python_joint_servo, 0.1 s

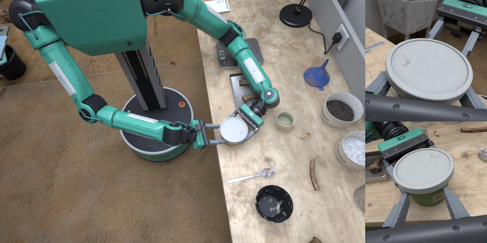R joints 40 -15 -65 64 -109 45 -48, 473 383 64, -9 88 -47, 99 10 0, 60. L joints -15 39 20 92 -70 73 -85, 469 445 47, 50 -80 -34, -85 -53 -1, 95. Torso joints 761. Camera 860 290 1010, -44 -5 -90, 9 99 -10
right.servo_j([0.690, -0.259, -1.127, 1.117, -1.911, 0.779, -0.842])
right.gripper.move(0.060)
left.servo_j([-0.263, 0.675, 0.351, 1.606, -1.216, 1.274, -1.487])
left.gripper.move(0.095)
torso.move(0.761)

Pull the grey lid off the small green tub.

right.servo_j([0.722, -0.263, -1.167, 1.101, -1.878, 0.750, -0.825])
left.servo_j([-0.257, 0.668, 0.338, 1.582, -1.226, 1.273, -1.505])
left.gripper.move(0.082)
